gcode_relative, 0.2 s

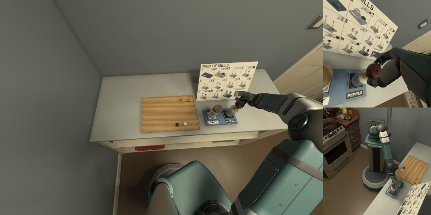R 613 340 191, 0 0 -100, 87 50 0, 48, tips 15 14 124, 24 76 125, 7 78 125. Base. Head 62 62. Camera -30 230 885, 22 42 -88, 88 -47 0

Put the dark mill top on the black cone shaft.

G91 G1 X0.0 Y0.1 Z-3.4 A0.0 B0.0 C0.0 S33.0
